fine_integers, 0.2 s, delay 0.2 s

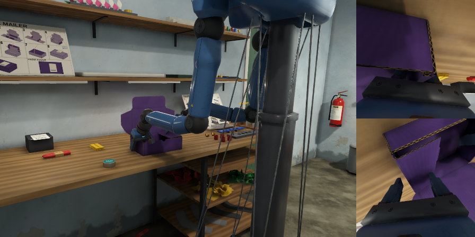R 510 -17 80, 56 21 -80, 17 92 36, 70. L 557 211 25, 52 -3 -85, 16 98 7, 38. Base. Camera -533 974 424, 70 -69 -17, -70 -71 2
51038,-1662,7988,3663,25181,4101,7042,55654,21123,2513,2357,25791,260,3816,0,0,0

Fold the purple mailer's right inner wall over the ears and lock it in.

51267,-1174,5049,3115,25946,1993,4546,55657,21137,1830,2353,25695,234,3816,-3,-3,1
